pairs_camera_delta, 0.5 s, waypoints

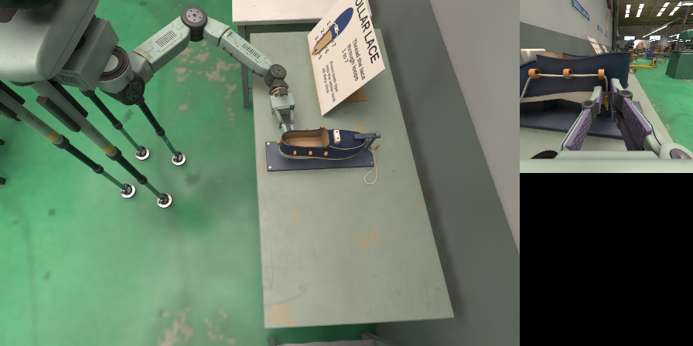R 104 -146 1060, 18 92 -33, -98 17 -6, 13. Base. Camera 1024, 0 -36 -93

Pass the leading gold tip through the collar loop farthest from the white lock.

position x=+0 y=+2 z=+1 rotation rx=+0.5 ry=-0.3 rz=-0.2 grip=-13 | base forward=+0 left=+0 turn_left=+0.0
